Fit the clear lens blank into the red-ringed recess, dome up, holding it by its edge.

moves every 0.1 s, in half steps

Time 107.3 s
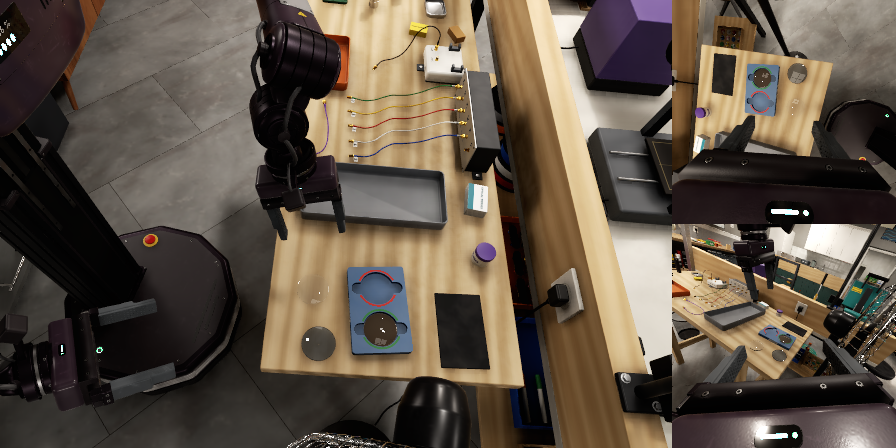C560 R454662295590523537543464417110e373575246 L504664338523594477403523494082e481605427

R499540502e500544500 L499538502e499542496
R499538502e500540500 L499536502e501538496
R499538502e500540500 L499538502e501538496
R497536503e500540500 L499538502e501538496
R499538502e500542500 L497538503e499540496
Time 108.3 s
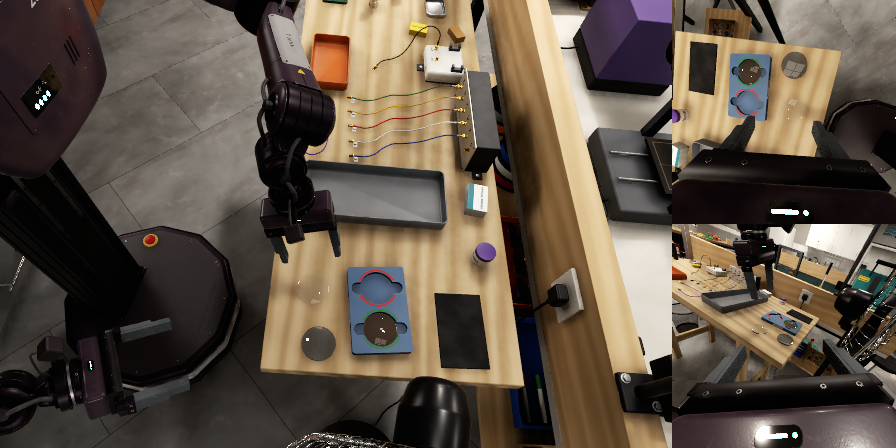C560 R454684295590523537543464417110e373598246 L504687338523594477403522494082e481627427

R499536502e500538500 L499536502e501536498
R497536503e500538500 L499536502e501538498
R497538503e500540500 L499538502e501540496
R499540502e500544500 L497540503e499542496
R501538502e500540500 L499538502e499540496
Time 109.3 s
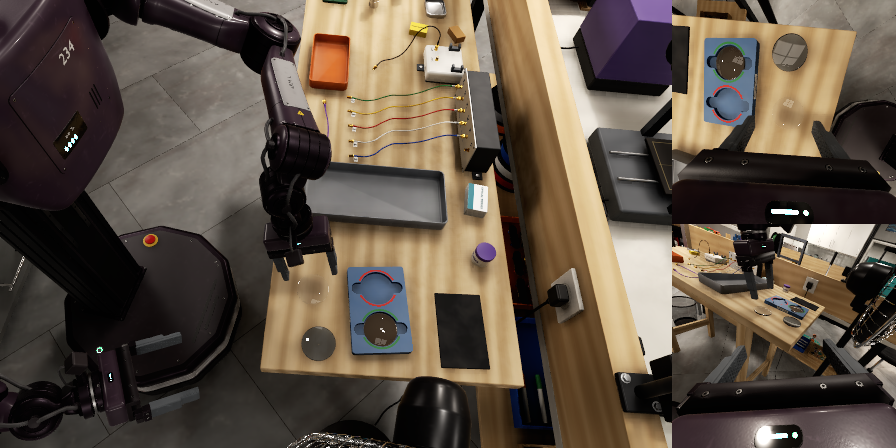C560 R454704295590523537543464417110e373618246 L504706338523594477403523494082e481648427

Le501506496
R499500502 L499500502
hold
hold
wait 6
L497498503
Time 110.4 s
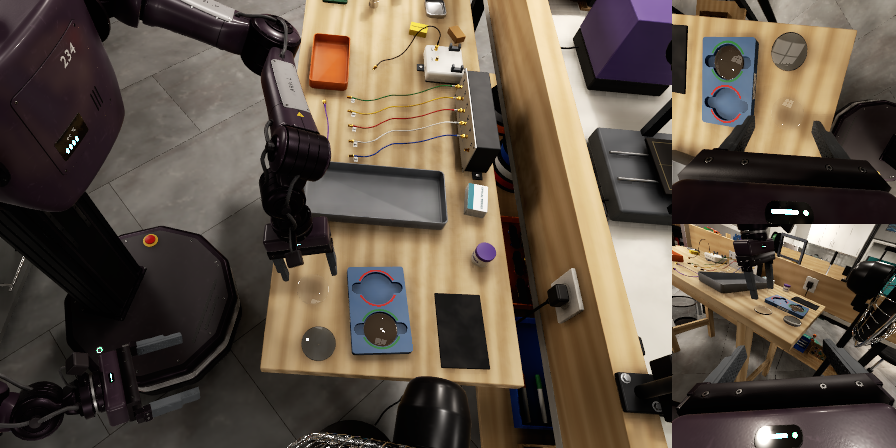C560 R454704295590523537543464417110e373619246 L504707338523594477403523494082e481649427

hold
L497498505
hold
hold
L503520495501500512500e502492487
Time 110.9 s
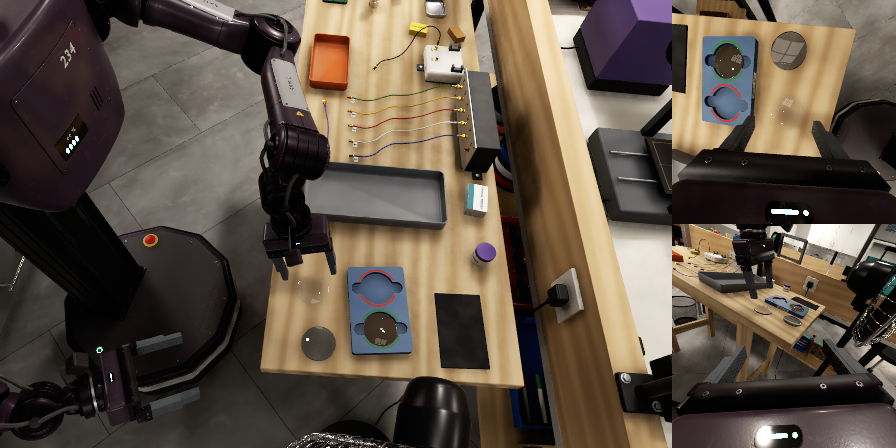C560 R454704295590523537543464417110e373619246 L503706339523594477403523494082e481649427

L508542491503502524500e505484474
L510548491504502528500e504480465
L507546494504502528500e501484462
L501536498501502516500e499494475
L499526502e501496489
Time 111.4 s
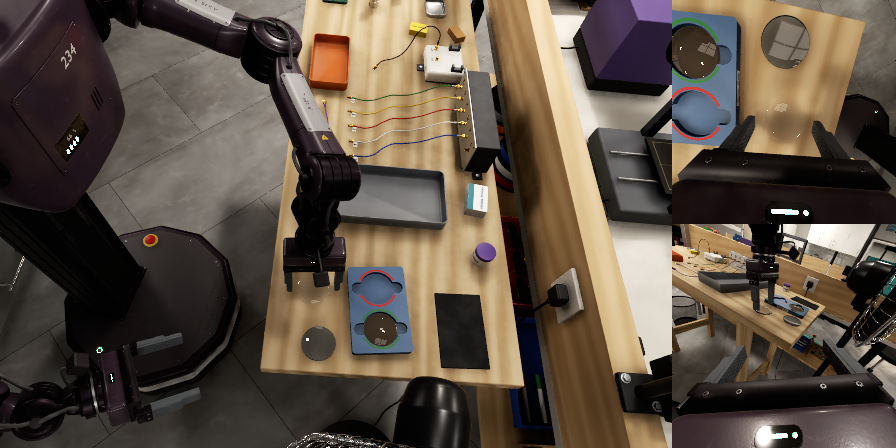C560 R454704295590523537543464417110e373619246 L506719336501598479400500496082e482646420

L497516505500500500500e501496496
L499508504e501496496
Le501496496
hold
L498500501
L498500501500500500495
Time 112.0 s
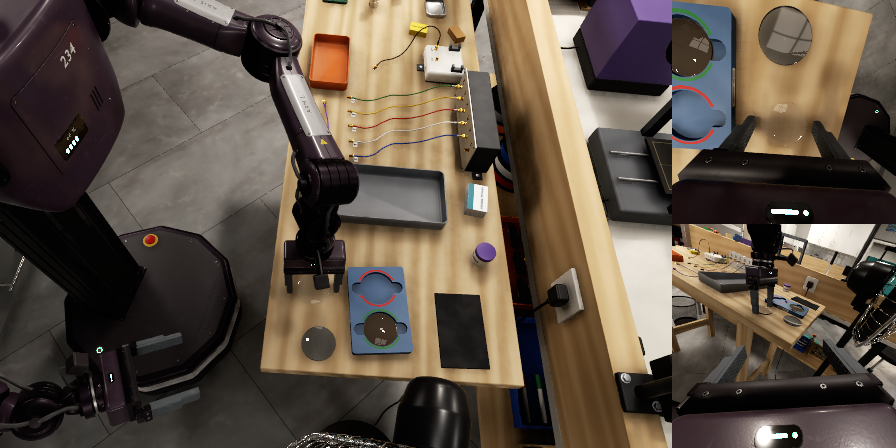C560 R454704295590523537543464417110e373619246 L506721336501598480400500496082e482645420

R499498502
hold
L499500502500500500495
hold
L499500502499500498495
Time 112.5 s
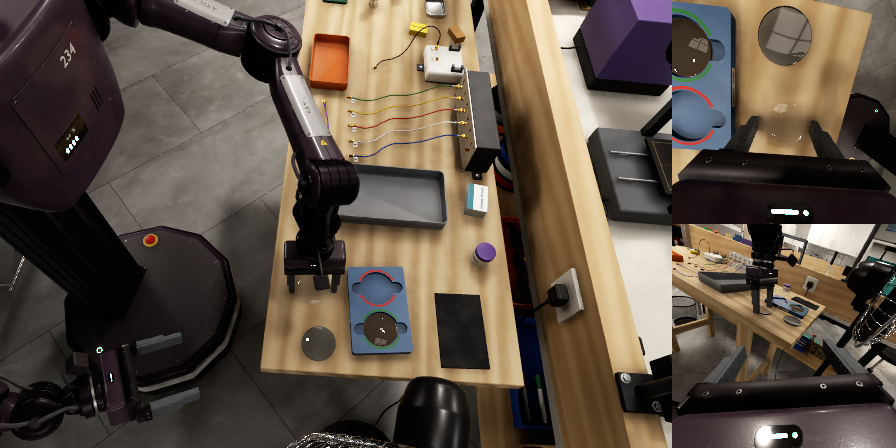C560 R454704295590523537543464417110e373619246 L506721336501598480400500496073e482644419

hold
L499500502498500501495
hold
L499500502500500500495
hold
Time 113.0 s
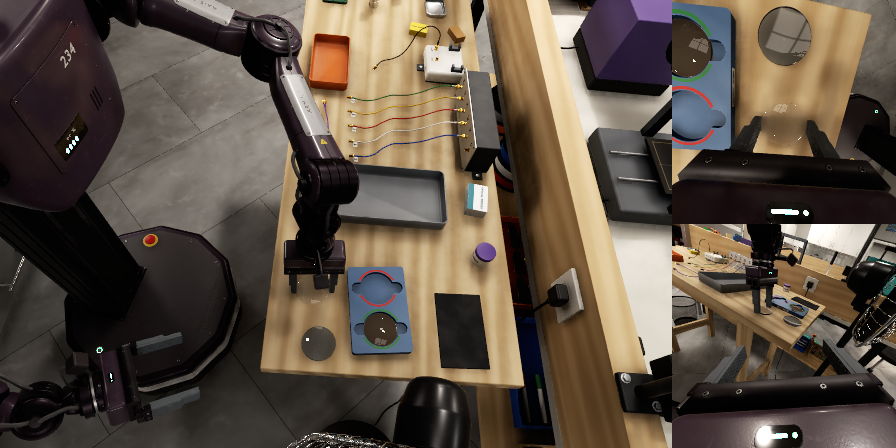C560 R454704295590523537543464417110e373619246 L505721336501598479400500496064e482645420

L499500502500500500495
hold
hold
L499482502e505482496
L505462503e510462497
L530452502e511444488
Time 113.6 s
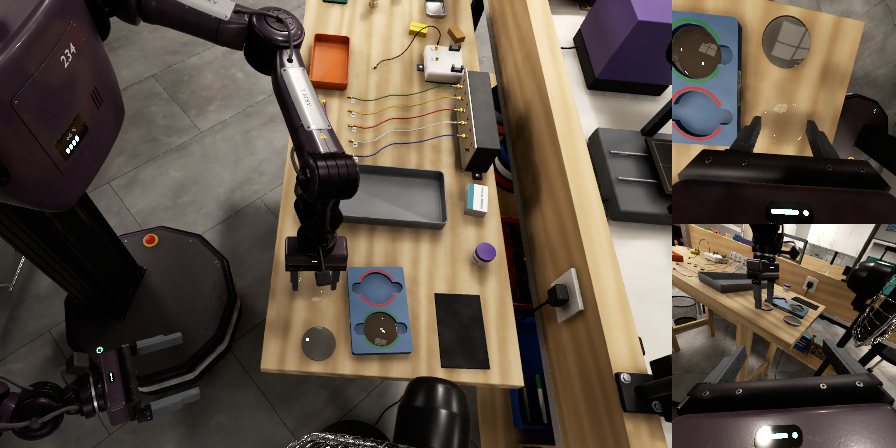C560 R454704295590523537543464417110e373619246 L507716336501598480400500496064e483641420

L557454502e507448475
L578470502e499462463
L584492503e493470448
L584502501e486472431
L577506500e477476415
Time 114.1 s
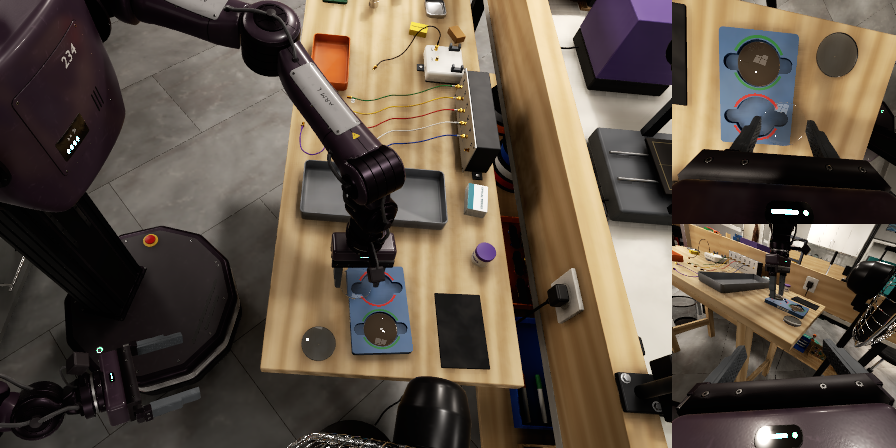C560 R454704295590523537543464417110e373619246 L529713336500598480400499496064e483630409

L563508502e466492412
L545512504499498498500e458512412
L526510503499498498500
L511500501
hold
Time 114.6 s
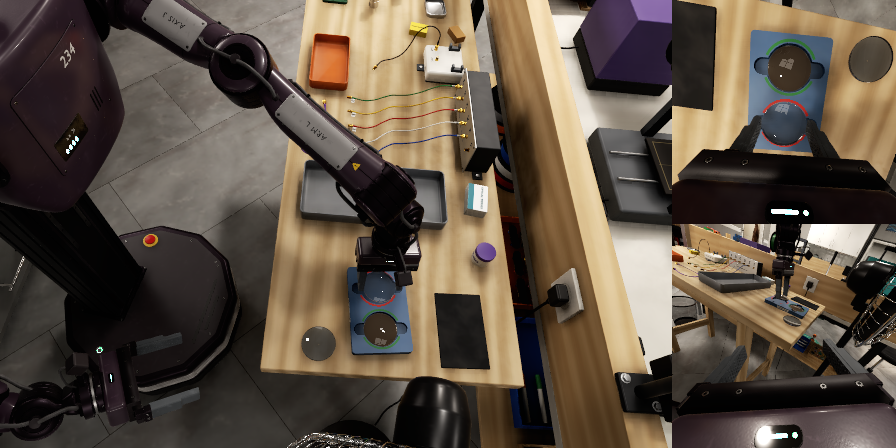C560 R454704295590523537543464417110e373619246 L538715336501598480400500496064e475630391

hold
hold
hold
hold
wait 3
L492504509499502498500
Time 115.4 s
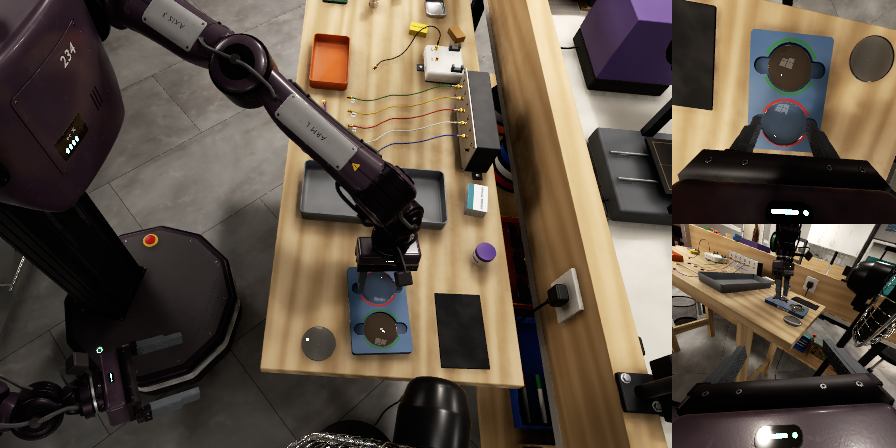C560 R454704295590523537543464417110e373619246 L538715336501598480400500496064e475631390

L490512509e514502519
L493512510e505506511
L494510508e498506501
L495508504e496506493
L495508504e493508492
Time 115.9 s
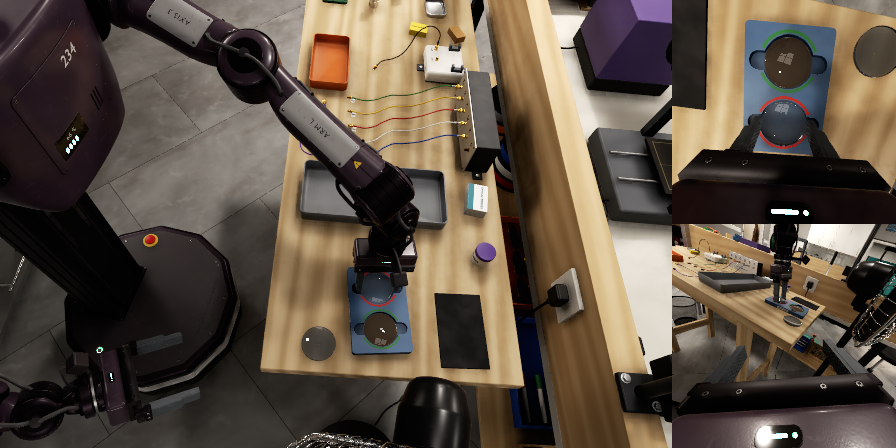C560 R454704295590523537543464417110e373619246 L538719337501598479400501497064e476631394

L495506504e496508493
L497502505e499502496
L495500506e499502498
Le498502499
Le498504494
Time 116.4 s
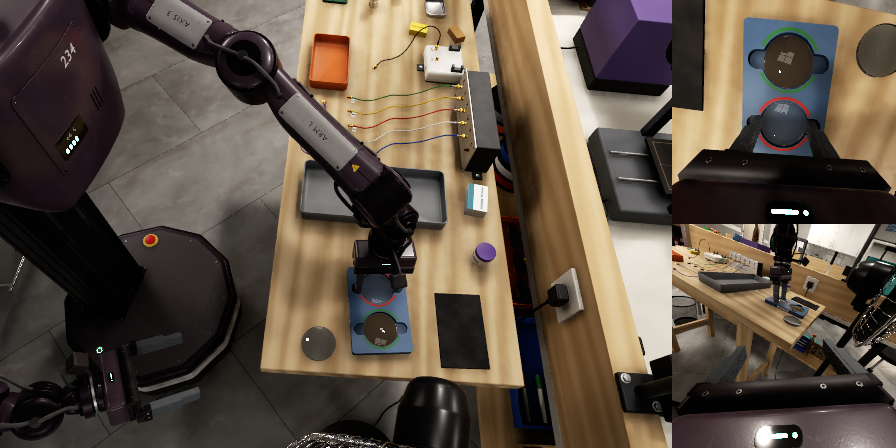C560 R454704295590523537543464417110e373619246 L538720337501598479400501496064e476632394

Le496504495
Le496502495
Le497502497
L495498504500500500510
L495498504500500500505
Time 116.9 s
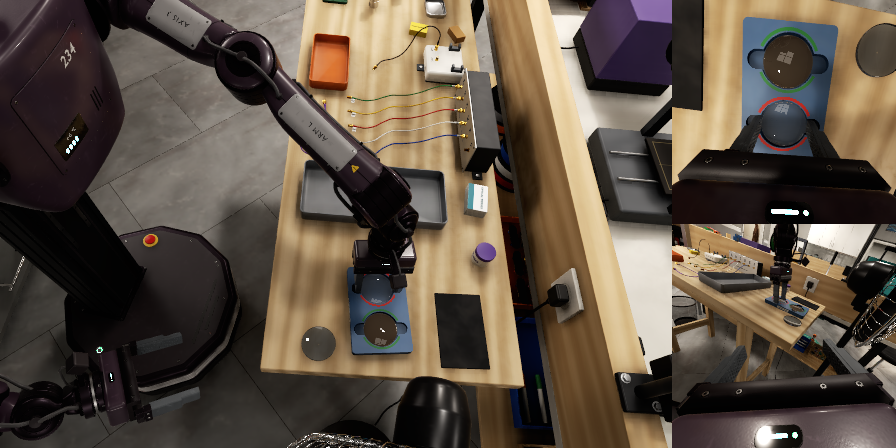C560 R454704295590523537543464417110e373619246 L537720337501598480400500497064e476632393

hold
hold
hold
hold
L495496506
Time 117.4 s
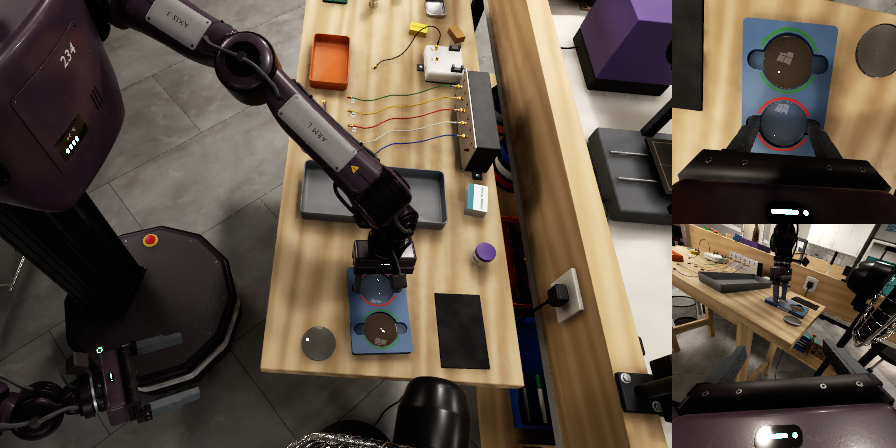C560 R454704295590523537543464417110e373619246 L537720337501598480400500497069e476632393

L495488506
L497478505
L495464504
L493452504500500500540
L488446510500498494540
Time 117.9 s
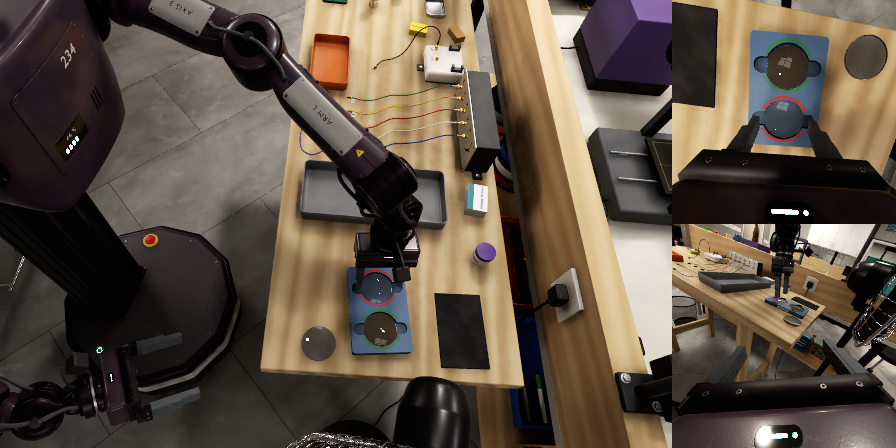C560 R454704295590523537543464417110e373619246 L537711337502598480400501496069e478627397

L483444513500498487540
L482440518499500484540e529474577
L469444522499500484538
L458444529499498484500
L457450531499498482500
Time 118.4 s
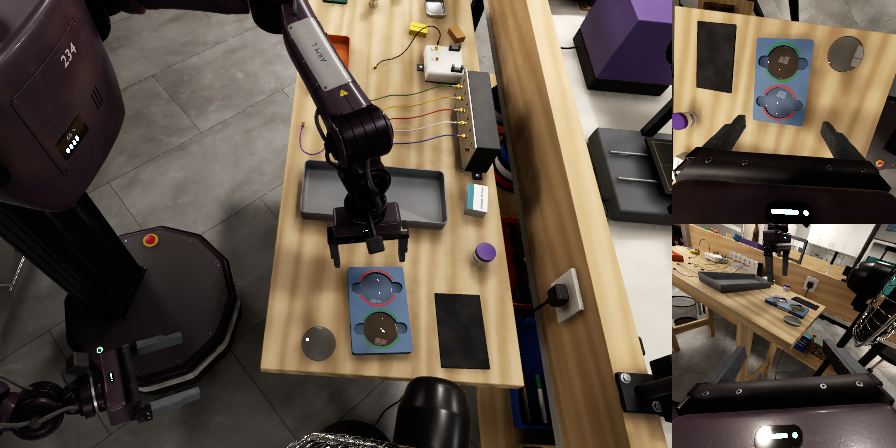C560 R454704295590523537543464417110e373619246 L530696343519596480402518494109e486618421

L458458529500498479500
L471472521499498484500
L486488510500500492500
hold
hold
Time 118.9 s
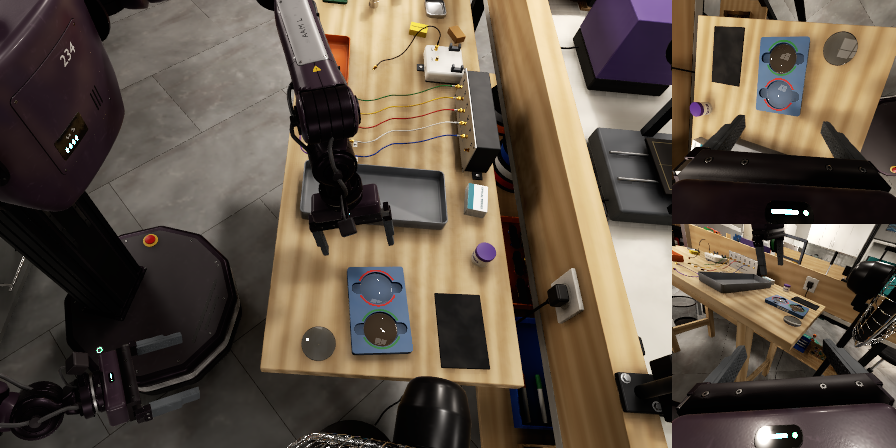C560 R454704295590523537543464417110e373619246 L525691346529594480404528494110e486615431

hold
hold
hold
hold
hold
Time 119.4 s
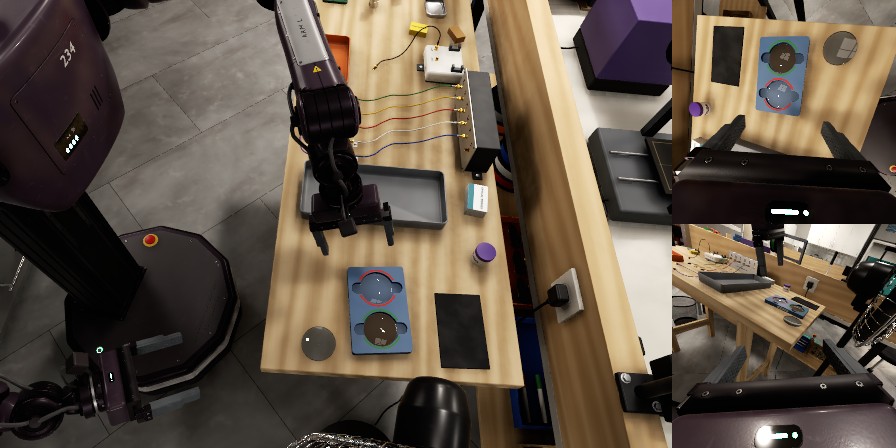C560 R454704295590523537543464417110e373619246 L525691346528594480404528494110e486615430

hold
hold
hold
hold
hold
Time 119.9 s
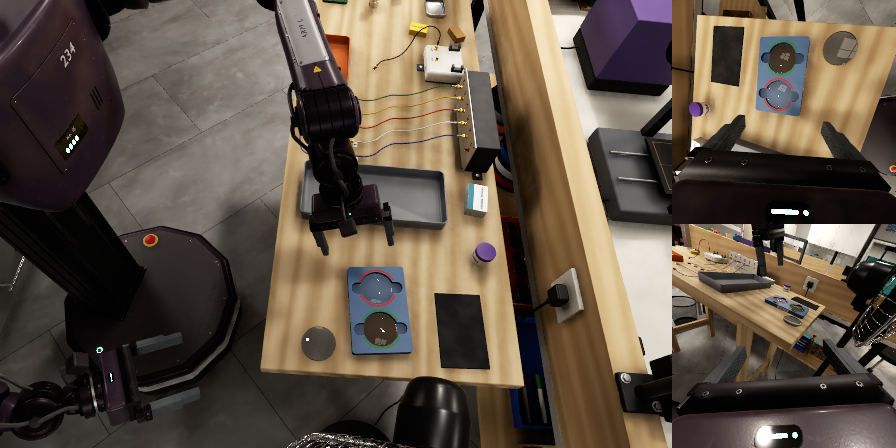C560 R454704295590523537543464417110e373619246 L525691346528594480404528494110e486615430

done
